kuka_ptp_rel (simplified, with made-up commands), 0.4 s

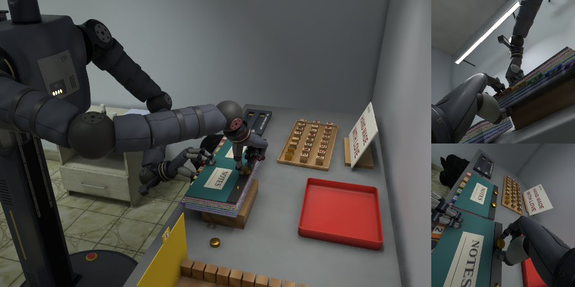R joints 77 7 -85 59 92 -52 -25, 619 84 889, 0 -1 -100, 32 95 -1, 15, tips 15 26 124, 15 68 126, 6 44 64, -10 41 57, -22 40 52. L joints 28 32 -90 92 -88 -90 120, 501 114 848, 99 2 -17, -17 -1 -99, 34, tips 15 -22 124, 23 -71 125, 7 -71 125, -11 -43 55, -22 -42 51. Torso joints 684. Base. Camera 846 -816 1433, -29 84 -45, 95 32 -2

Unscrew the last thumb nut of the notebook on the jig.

R: PTP_REL {A1 -0.01, A2 0.85, A3 -2.55, A4 11.64, A5 -31.91, A6 -3.54, A7 54.96}
R: GRIP(16.0)
R: SET_index({index_x 0.1, index_y 0.8, index_z -1.0})
R: SET_middle({middle_x 0.0, middle_y 0.0, middle_z 5.9})
R: SET_ring({ring_x 0.2, ring_y -0.6, ring_z 5.5})
R: SET_little({little_x 0.2, little_y -1.3, little_z 4.3})
L: PTP_REL {A1 -0.02, A2 -0.06, A3 -0.01, A4 -0.18, A5 -0.01, A6 -0.01, A7 0.13}
L: GRIP(19.2)
L: SET_thumb({thumb_x 0.2, thumb_y 1.0, thumb_z 1.0})
